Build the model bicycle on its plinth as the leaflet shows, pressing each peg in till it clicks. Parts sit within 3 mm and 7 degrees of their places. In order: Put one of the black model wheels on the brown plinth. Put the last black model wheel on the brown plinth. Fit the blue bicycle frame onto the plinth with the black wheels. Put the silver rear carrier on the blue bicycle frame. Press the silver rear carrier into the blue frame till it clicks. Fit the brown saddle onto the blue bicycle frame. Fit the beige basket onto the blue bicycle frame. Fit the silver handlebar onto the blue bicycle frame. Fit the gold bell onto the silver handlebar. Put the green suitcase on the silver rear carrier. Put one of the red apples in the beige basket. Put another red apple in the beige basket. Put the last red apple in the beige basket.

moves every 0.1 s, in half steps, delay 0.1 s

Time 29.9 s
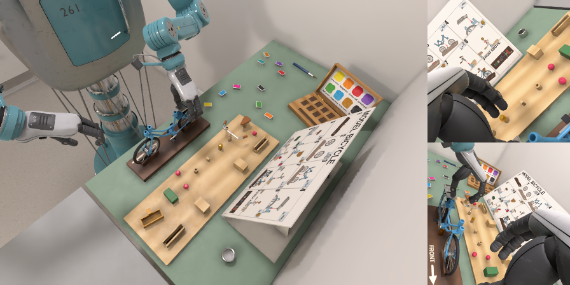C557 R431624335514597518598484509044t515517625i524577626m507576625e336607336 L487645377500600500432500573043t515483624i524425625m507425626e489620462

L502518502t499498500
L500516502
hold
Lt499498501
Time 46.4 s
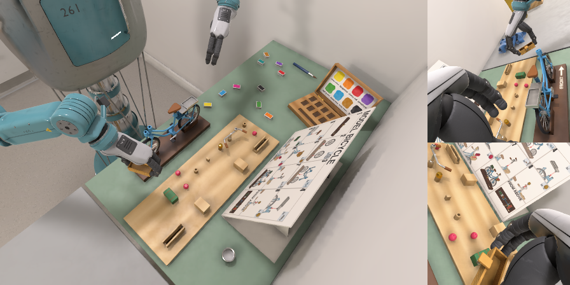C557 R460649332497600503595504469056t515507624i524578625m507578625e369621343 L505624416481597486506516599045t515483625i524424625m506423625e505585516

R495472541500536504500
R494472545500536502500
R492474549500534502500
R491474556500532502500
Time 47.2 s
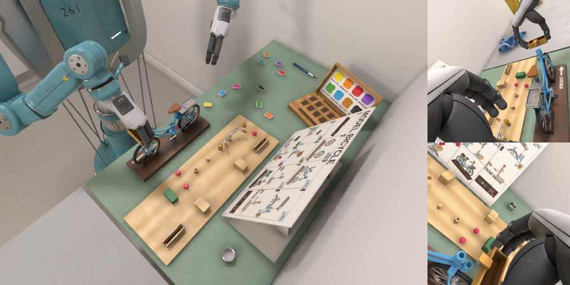C557 R456641352496600505572506431056t515507624i524578625m507578625e378628357 L505624416481597486506516599045t515483625i524424625m506423625e505585516

hold
hold
hold
R502502498498498498500
R502502498496498497500
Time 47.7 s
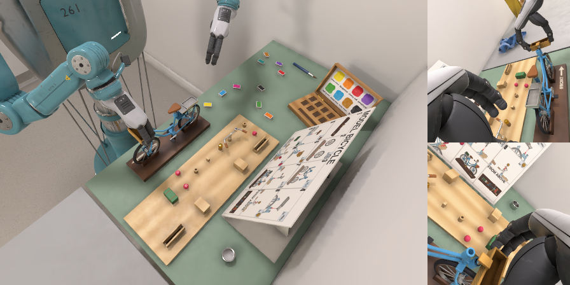C557 R456642353496600505572506431056t515507624i524578625m507578625e378628358 L505624416481597486506516599045t515483625i524424625m506423625e505585516

R502502498493496495500
R502502500493496495500
R502502500
hold
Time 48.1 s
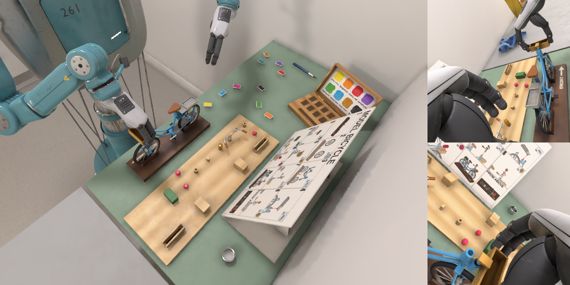C557 R457643353499600501574501433056t515507624i524578625m507578625e376628358 L505624416481597486506516599045t515483625i524424625m506423625e505585516

hold
hold
R498502500500500498500
R498504500
R500508498500500498500
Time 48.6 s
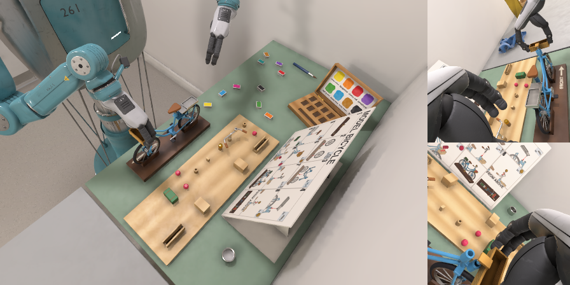C557 R457643353500600501574501433056t515507624i524578625m507578625e375629358 L505624416481597486506516599045t515483625i524424625m506423625e505585516

R500510498
R500508500
hold
hold
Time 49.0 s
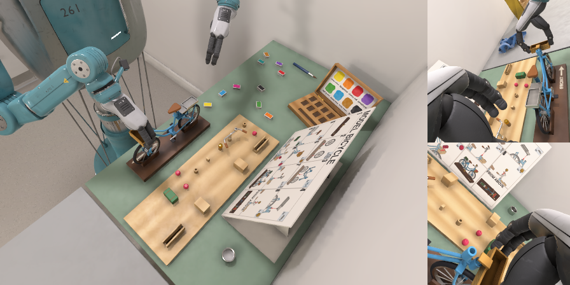C557 R457644353501600500574500433056t515507624i524578625m507578625e374629358 L505624416481597486506516599045t515483625i524424625m506423625e505585516

Rt502525497
hold
R500502500
R500508500
R500512500
R500512500
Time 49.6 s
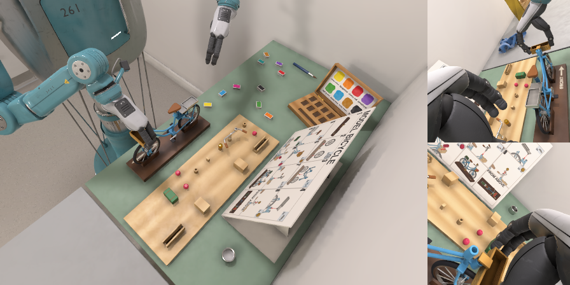C557 R457646353500600501574500433056t515507624i524578625m507578625e373629358 L505624416481597486506516599045t515483625i524424625m506423625e505585516

R500510500
R500506500498502502500
R500502500
R500498500500500500500
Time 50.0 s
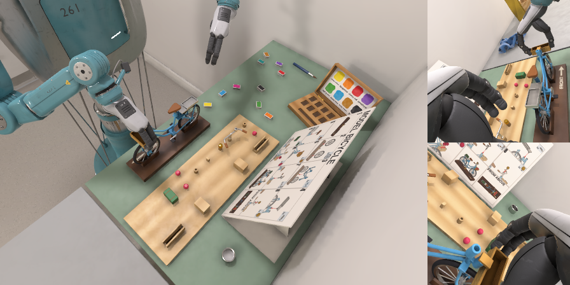C557 R457646353500600500574500432056t515506624i524578625m507578625e373629359 L505624416481597486506516599045t515483625i524424625m506423625e505585516

R500496500
R500496500
hold
hold
R500498500t501513500i499494500m500494499 L506516485500506498500t500493500i500505500m500505500
